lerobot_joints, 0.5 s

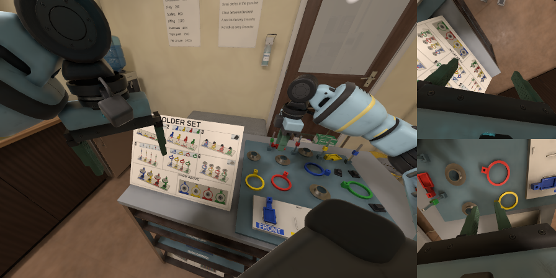R joints 86 77 -45 106 90 -108 -23, 424 -470 1031, 0 1 -100, -76 65 1, 32. L joints 123 9 -66 91 101 -115 86, 432 5 1161, 0 0 -100, 0 100 0, 110. Torso joints 432. Base. Camera 178 -40 1358, 72 -37 -59, -45 -89 0
{"right_j1.pos": 85.9, "right_j2.pos": 77.4, "right_j3.pos": -45.1, "right_j4.pos": 105.7, "right_j5.pos": 89.7, "right_j6.pos": -108.0, "right_j7.pos": -23.4, "right_grip.pos": 29, "left_j1.pos": 123.3, "left_j2.pos": 9.2, "left_j3.pos": -66.0, "left_j4.pos": 90.7, "left_j5.pos": 100.6, "left_j6.pos": -115.0, "left_j7.pos": 85.9, "left_grip.pos": 100, "t1.pos": 432.5, "forward.pos": 0.0, "left.pos": 0.0, "turn_left.pos": 0.0}

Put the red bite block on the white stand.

{"right_j1.pos": 93.6, "right_j2.pos": 68.7, "right_j3.pos": -48.1, "right_j4.pos": 81.6, "right_j5.pos": 79.2, "right_j6.pos": -110.9, "right_j7.pos": 6.9, "right_grip.pos": 29, "left_j1.pos": 123.4, "left_j2.pos": 9.1, "left_j3.pos": -65.9, "left_j4.pos": 90.6, "left_j5.pos": 100.6, "left_j6.pos": -115.1, "left_j7.pos": 85.9, "left_grip.pos": 100, "t1.pos": 431.8, "forward.pos": -0.1, "left.pos": 0.0, "turn_left.pos": 0.0}
